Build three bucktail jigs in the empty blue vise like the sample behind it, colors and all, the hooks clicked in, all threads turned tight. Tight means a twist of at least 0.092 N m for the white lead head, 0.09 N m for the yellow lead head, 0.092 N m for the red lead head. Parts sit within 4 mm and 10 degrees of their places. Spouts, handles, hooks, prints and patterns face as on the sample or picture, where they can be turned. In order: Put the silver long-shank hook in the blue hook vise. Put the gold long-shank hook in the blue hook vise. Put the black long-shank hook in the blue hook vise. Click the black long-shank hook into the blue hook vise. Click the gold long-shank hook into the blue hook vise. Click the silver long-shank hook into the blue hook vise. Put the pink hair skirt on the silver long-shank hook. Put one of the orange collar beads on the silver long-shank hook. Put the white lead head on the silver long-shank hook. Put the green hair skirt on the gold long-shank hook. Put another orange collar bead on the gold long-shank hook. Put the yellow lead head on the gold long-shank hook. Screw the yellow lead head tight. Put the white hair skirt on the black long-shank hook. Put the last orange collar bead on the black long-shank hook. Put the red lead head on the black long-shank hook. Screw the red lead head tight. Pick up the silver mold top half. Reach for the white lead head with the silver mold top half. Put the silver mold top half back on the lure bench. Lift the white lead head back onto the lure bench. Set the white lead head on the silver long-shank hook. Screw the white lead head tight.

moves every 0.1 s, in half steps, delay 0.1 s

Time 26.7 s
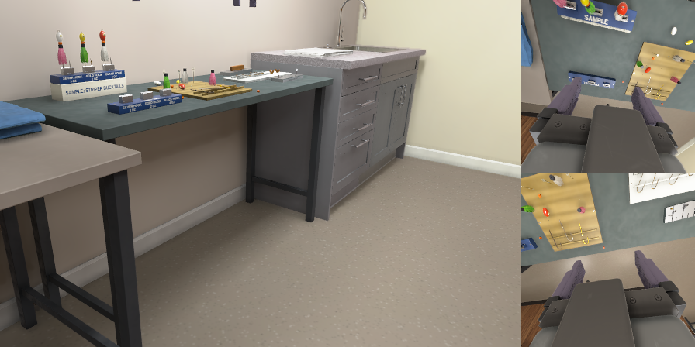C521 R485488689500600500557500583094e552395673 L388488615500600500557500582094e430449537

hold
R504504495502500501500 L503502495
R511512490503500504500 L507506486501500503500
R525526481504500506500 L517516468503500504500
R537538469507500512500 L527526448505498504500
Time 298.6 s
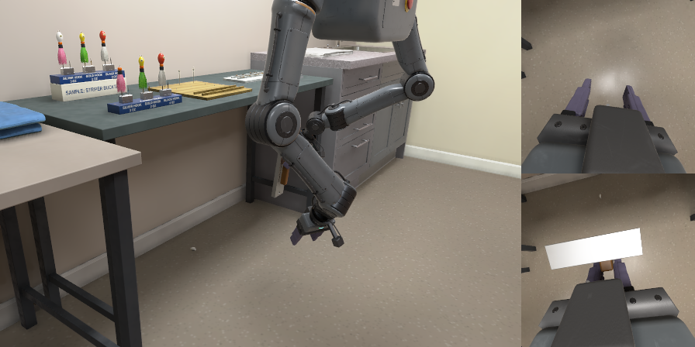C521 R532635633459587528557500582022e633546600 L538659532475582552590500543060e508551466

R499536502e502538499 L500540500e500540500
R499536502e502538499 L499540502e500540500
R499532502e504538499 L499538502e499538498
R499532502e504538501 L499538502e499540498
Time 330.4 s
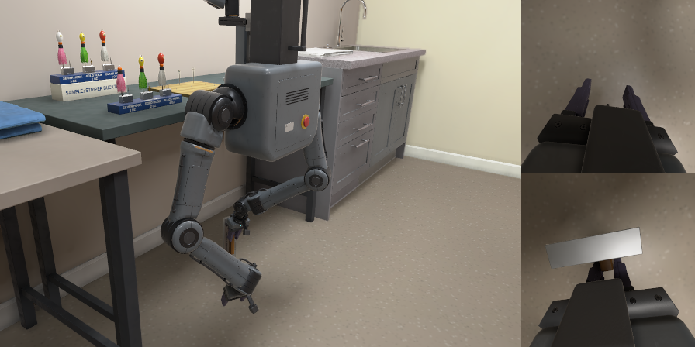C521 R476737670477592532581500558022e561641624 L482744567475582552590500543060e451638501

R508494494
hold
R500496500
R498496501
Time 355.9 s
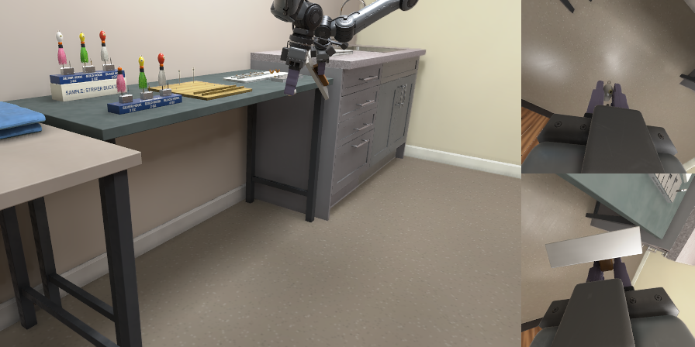C521 R567549700511581558494442581022e640472686 L524548555484599504518499598018e516470473

R518482534507486473500 L514464487499488502500e625518491
R515480537506486472500 L505478495499492502500e575504498
R515480535506486472500 L501492498e531500500
R517482536506486471500 L498498501e504500501
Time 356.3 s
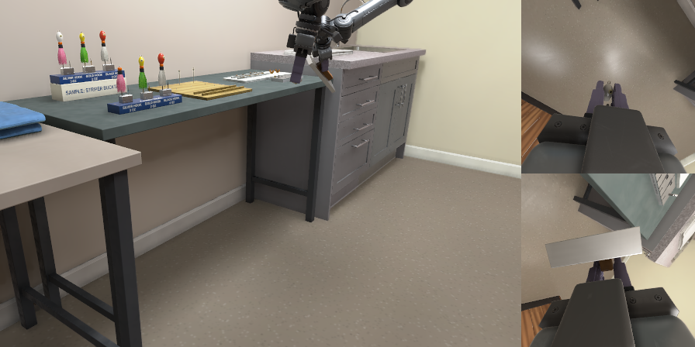C521 R571546707520575563474442577022e638469690 L527541552483598502508500600018e542474470

R517482536504486470500
R519482536504488470500
R519484534504490470500
R517486536502488471500
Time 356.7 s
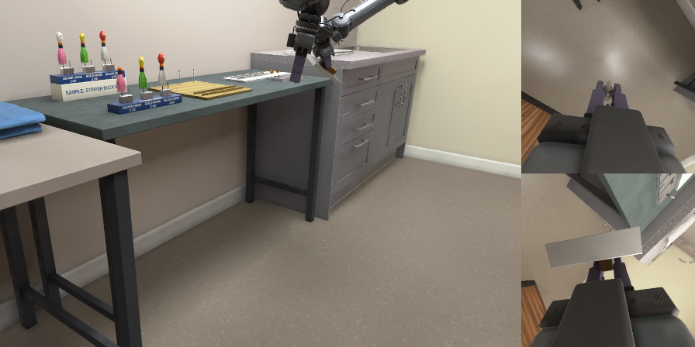C521 R575543715530568567453449572022e637466692 L526540552482598502508500600018e542474470

R517486536500488471500
R519486534502490469500
R519484536503490468500
R519484536501492467500
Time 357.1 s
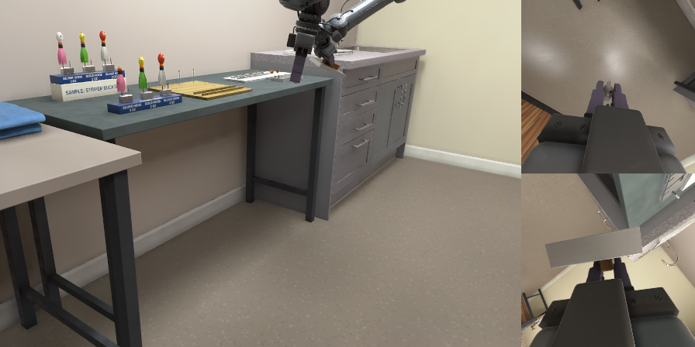C521 R579541722538560570437461567022e636465694 L526540552482598502508500600018e542474470

R519486536498492468500
R518488534498492468500
R519488534498492468500
R518488534498494470500
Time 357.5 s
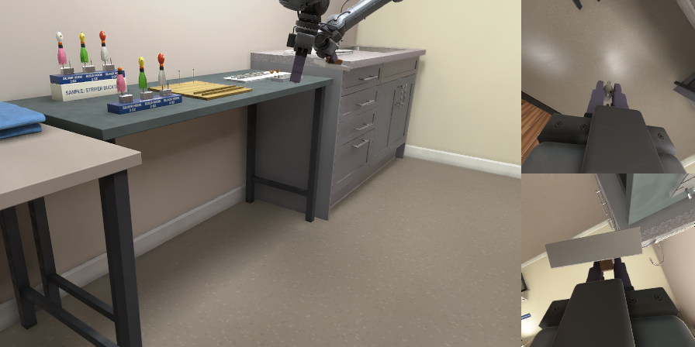C521 R584539730547551572425479563022e635464695 L526540552482598502508500600018e542474470

R516488531497496472500
R512490524500496477500
R508492517500496484500
R504494509
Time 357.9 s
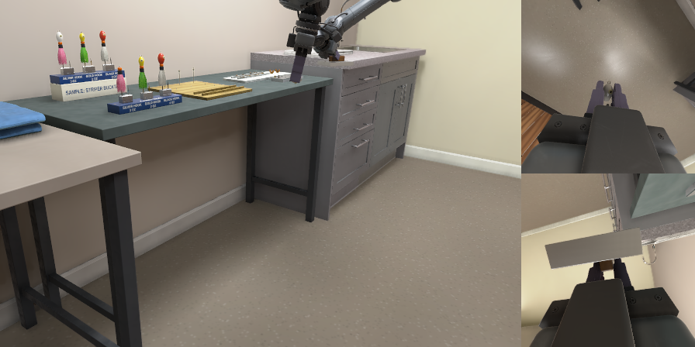C521 R587537737553543573420497560022e634464695 L526540552482598502508500600018e542474470

R501494504501500496500
hold
R500496500
hold
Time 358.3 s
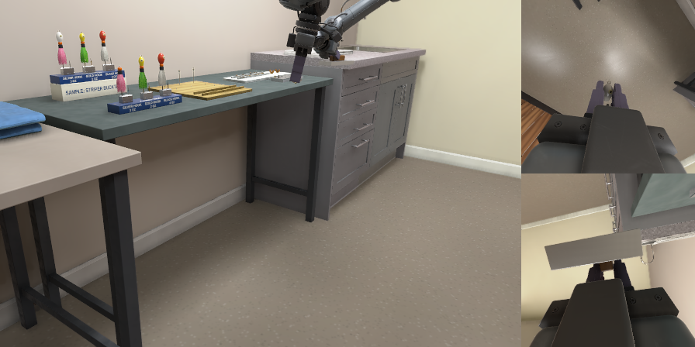C521 R588537738554541573420500559022e633464695 L526540552482598502508500600018e542474470

R499496502503500497500
R499496502 B501500500
B506499502
B515497505
